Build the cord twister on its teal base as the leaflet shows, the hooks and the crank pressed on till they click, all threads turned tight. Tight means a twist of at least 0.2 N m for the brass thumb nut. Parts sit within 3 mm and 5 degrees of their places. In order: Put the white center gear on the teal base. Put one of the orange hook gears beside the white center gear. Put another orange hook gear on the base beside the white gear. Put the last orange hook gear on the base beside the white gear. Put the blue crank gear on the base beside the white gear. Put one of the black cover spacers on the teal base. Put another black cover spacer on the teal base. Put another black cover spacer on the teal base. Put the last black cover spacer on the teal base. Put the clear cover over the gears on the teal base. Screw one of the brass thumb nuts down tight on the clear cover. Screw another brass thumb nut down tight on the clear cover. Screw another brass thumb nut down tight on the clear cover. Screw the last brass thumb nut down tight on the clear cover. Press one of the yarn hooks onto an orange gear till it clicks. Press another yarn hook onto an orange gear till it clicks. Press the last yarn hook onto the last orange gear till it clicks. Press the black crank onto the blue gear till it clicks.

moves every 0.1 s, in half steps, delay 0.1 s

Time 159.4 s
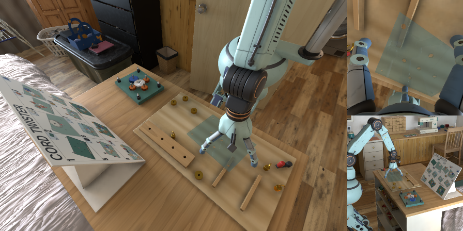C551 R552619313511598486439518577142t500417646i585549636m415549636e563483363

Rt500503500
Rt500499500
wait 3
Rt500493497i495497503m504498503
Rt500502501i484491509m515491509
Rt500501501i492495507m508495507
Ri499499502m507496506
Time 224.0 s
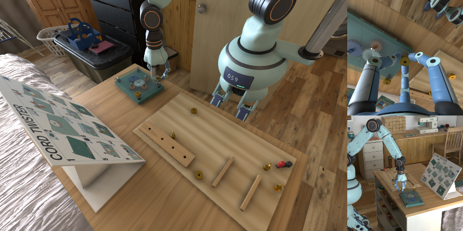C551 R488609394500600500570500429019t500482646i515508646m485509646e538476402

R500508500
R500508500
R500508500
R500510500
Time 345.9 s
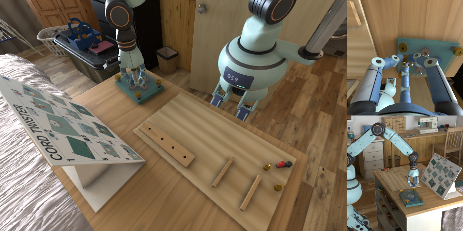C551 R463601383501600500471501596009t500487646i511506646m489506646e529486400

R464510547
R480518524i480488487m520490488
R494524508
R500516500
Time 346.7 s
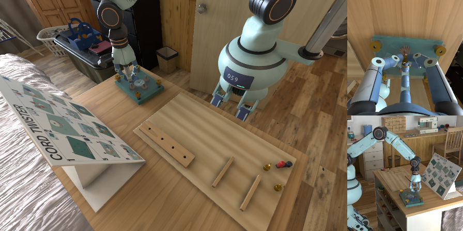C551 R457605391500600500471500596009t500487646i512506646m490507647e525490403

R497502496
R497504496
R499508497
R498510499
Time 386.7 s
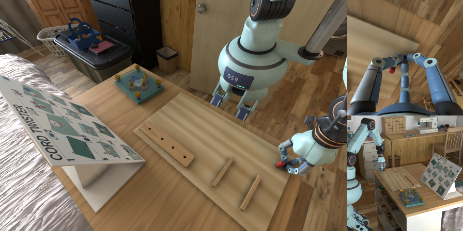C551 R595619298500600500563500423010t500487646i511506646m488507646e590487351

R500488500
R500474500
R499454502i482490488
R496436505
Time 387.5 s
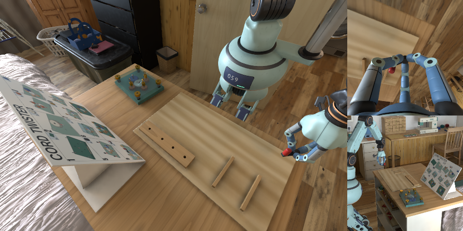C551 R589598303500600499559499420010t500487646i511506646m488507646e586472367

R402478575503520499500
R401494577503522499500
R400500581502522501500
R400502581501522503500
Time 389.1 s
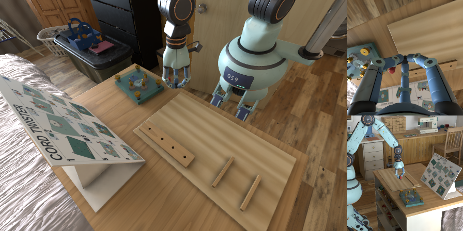C551 R502594371501600499497499400010t500488646i511506646m488507646e553467397

R398502580504522502500
R398502580501522503500
R400502581501522503500
R400502579502520501500
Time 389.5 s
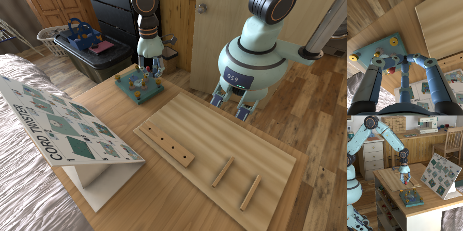C551 R480594388501600499481499402010t500488646i511506646m488507646e541474403

R404508576502516501500
R415518566501512503500
R437532550
R461544530
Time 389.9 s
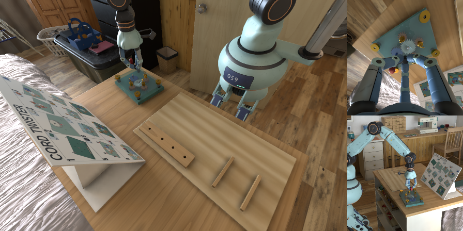C551 R462596402501600500470500405010t500488646i511506646m488507646e531481408

R481542513
R494532504
R500518500
hold
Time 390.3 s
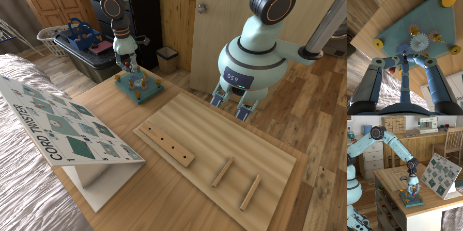C551 R456605406500600500470500405010t500488646i511506646m488507646e525488410

hold
hold
R502502501
R502506501
R502510501
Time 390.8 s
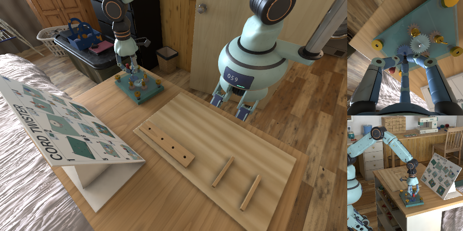C551 R457606406500600500470500405010t500488646i511506646m488507646e525488410

R500510500
R500510500
R500510500
R500510500
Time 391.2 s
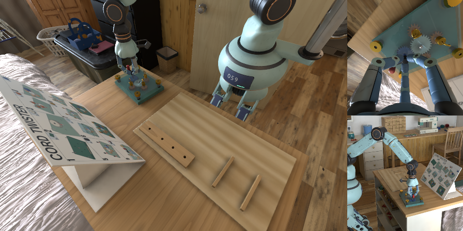C551 R457608406500600500470500405010t500488646i511506646m488507646e524489410

R500510500
R500514500
R497516501
R500498500
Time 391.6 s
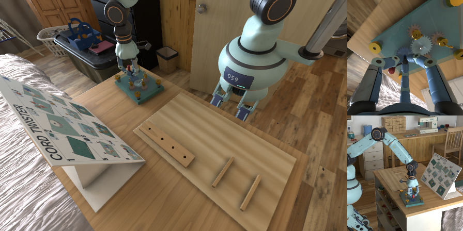C551 R457610407500600500470500405010t500488646i511506646m488507646e523490410

hold
hold
R500500500
hold
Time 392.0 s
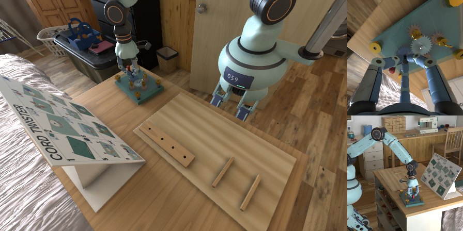C551 R457608407499600500470500405010t500488646i511506646m488507646e524489410

hold
hold
hold
R502502501500498500500
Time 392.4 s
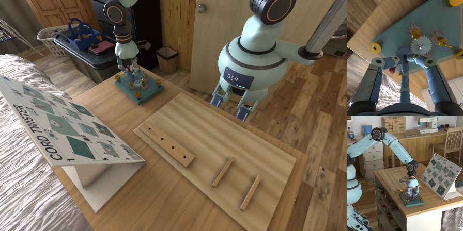C551 R457608407500600500470500405010t500488646i511506646m488507646e524489410

R504504502500496500500
R501504503500496500500
R498504504
R496504503501502498500
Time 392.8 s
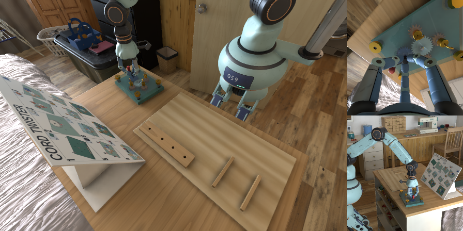C551 R457609407499600500472500404010t500488646i511506646m488507646e523490410

R496502500501504498500
R497502496500506500500
R500504496499506502500
R503504495500506500500
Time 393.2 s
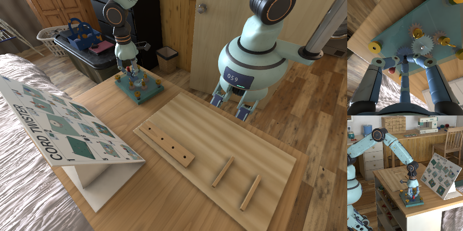C551 R456610407500600500469500405010t500488646i511506646m488507646e523491410

R504504495500504500500
R505504498
R504506500500498500500
R502506501500496500500
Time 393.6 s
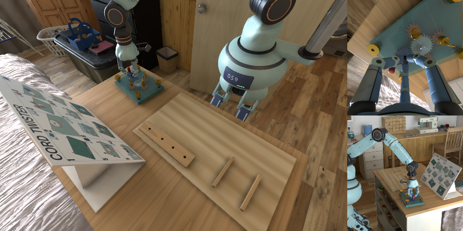C551 R457610406499600500467500406010t500488646i510506646m487507646e523490409

R501504503499496497500
R502504501499496497500
R500504500500498500500i483489488m520489487
hold
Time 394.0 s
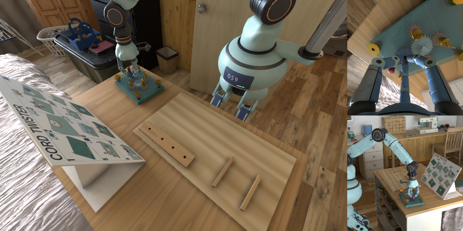C551 R456610406500600500469500405010t500488646i510507646m487506646e523491410

hold
Rt499522486i474485480m529485478
R502504501t499530477i465479466m538479464
R502506501t499531477i464479465m538479463
R500510500t499530478m538479462
R500512500t499529478
R500516500t499529478m538479463
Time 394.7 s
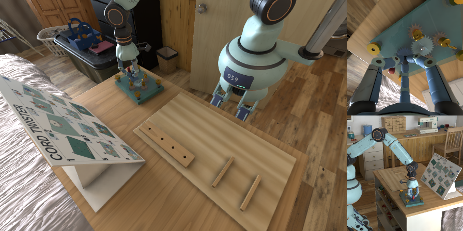C551 R457610407500600500469500405008t500489645i510506645m488507646e523491410

R500520500
R501520498
R501522498t499528480m537477464
R500524500
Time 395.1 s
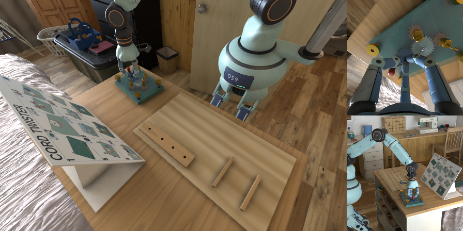C551 R457612407499600500469500405007t500490644i510504645m488508645e522491410

R500526500
hold
R498502499500500500500
R498502499501500498500
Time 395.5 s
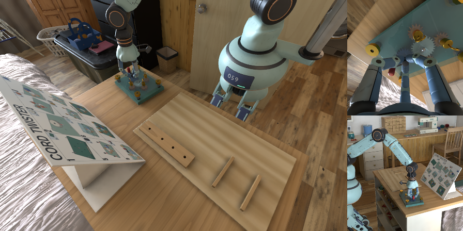C551 R457612407499600500469499405007t500490644i510504645m489508645e522491410

hold
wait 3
R503504499t500527481i465483468m535477467
Rt500514492i480491487m519487487
R501502498t500499500i500500501m501500500
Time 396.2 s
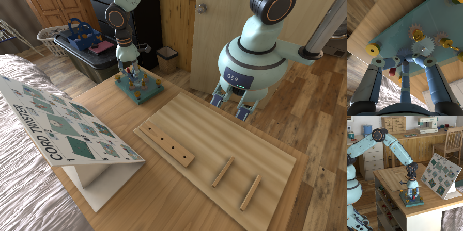C551 R456612407499600500469500405008t500489644i510504645m489508645e522491409

Rt500498500i502501500m499501500
R502502501t500497500i503501500m498502500
R502496501i502501499
R500488500
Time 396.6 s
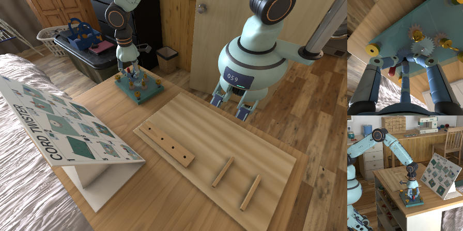C551 R457611407500600500469500405015t500486645i513505645m486510646e523491409

R500476500
R500466500
R500456500t500499501i502502501m499500500
R500450500t500492501i507505501m494502500
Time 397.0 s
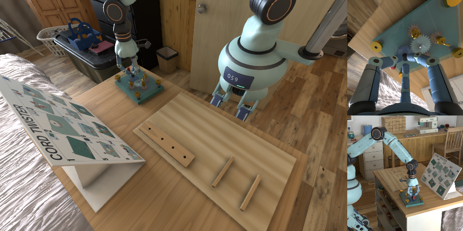C551 R457606407499600500469500405015t500485645i514506645m486510646e524488410

R500442500t500479502i517512502m483508501
R500440500t500480501i517511501m483508501
R500442500
R500446500t500495500m494503500
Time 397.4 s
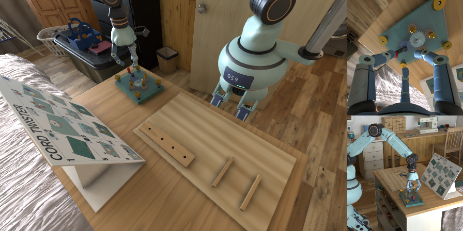C551 R457593407499600500469500405052t500465647i529516647m471517647e529483410

R500454500t500498500i502502500
R500462500
R500474500
R500484500
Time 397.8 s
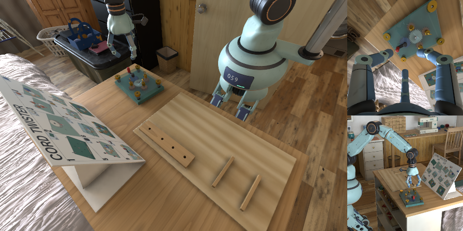C551 R457583407499600500469500405059t500462647i533519646m467519647e533478411

R500492500
hold
hold
hold
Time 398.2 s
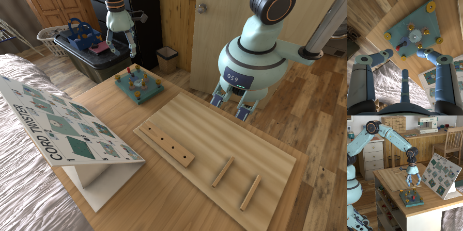C551 R457582407499600500469500405059t500462647i533519646m467519647e534478411

hold
hold
hold
hold
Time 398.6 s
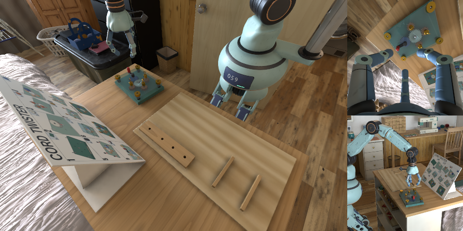C551 R457582407499600500469500405059t500462647i533519646m467519647e534478411

hold
hold
hold
hold
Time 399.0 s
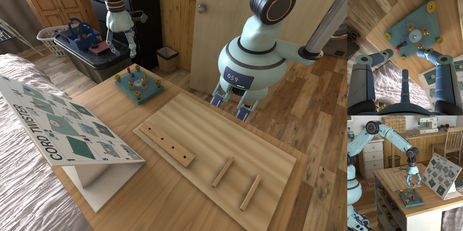C551 R457582407499600500469500405059t500462647i533519646m467519647e534478411

done
